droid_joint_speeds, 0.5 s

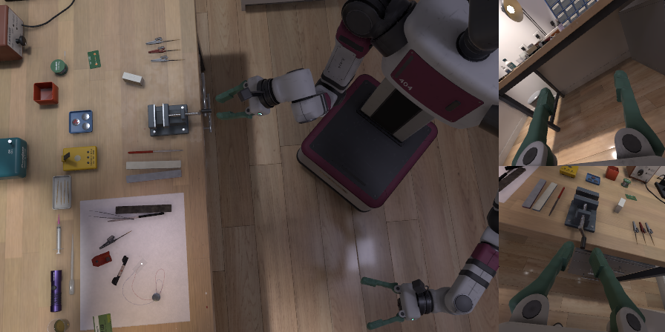R joints 13 -4 136 -43 -98 22, 403 -359 814, 59 -60 -54, -71 -70 0, 28. L joints 12 32 75 116 -52 74, 531 246 661, 67 -73 -9, -72 -62 -31, 100. Torso joints 561. Camera 632 -77 1822, -15 -13 -98, -65 76 0

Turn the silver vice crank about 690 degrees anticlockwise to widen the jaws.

[-0.12, 0.28, -0.23, 0.27, 0.17, 0.35, 0.72, 0.00, 0.00, -0.01, 0.00, 0.00, 0.00, 0.00, 0.000]
